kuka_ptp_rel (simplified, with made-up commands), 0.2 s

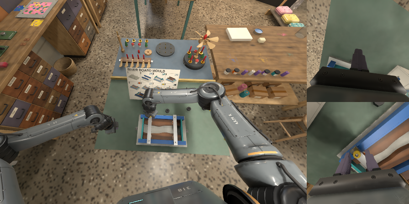R joints 71 12 -106 80 -67 -15 22, 437 -35 923, 0 0 -100, -70 -71 0, 42. L joints 78 45 -114 108 -61 -18 61, 385 233 953, 0 0 -100, 100 1 0, 0. Torso joints 597. Base. Head -12 67. Camera 217 -11 1706, 38 -8 -92, -20 -98 0

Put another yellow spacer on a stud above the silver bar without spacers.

R: PTP_REL {A1 0.96, A2 5.69, A3 0.20, A4 4.04, A5 0.16, A6 0.01, A7 -1.90}
L: PTP_REL {A1 0.04, A2 0.09, A3 -0.02, A4 0.01, A5 -0.02, A6 0.01, A7 -0.07}
L: GRIP(0.1)
